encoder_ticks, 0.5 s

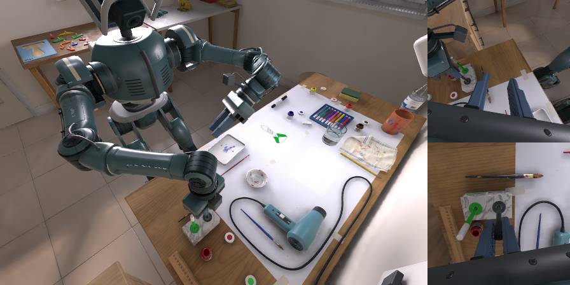R joints 90 17 -83 54 -94 95 -152, 603 -128 126, 0 2 -100, -16 99 2, 12. L joints 86 32 -67 84 122 -77 107, 481 14 259, -17 -74 -65, -84 46 -30, 31. Torso joints 269. Base. Camera 788 -262 674, -50 44 -75, 66 75 0
3069,2236,1107,2664,984,3126,319,12,3027,2407,1280,3007,3441,1170,3268,31,269,0,0,2048

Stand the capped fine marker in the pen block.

3065,2237,1106,2665,983,3122,319,28,3027,2407,1280,3007,3441,1170,3268,31,269,0,0,2048
